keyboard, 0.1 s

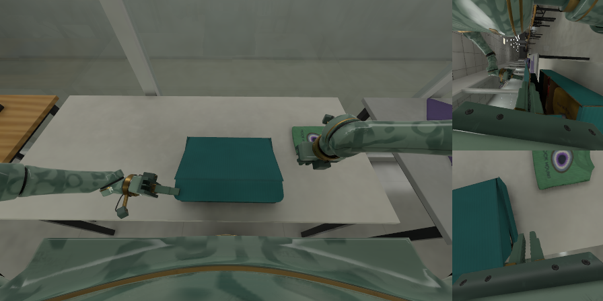R 257 496 275, 1 97 24, 100 0 -1, 11. L -155 523 182, 99 3 -14, -1 98 18, 2. Base. Head 0 57. Camera 692, 0 84 54, 100 0 0

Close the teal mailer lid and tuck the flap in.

L> f3 w1 i4 x2
